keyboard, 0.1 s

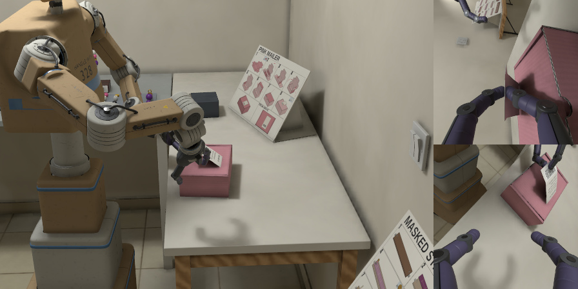R -79 798 1607, -1 80 60, 75 -39 54, 75, tips 0 -46 146, 0 45 147. L -85 827 1848, 70 18 -69, -23 97 1, 0, tips 0 6 145, 0 -6 146. Base. Camera 960, 0 41 91, 100 1 0

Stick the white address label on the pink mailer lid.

R> x1 L> a2 f6 j5
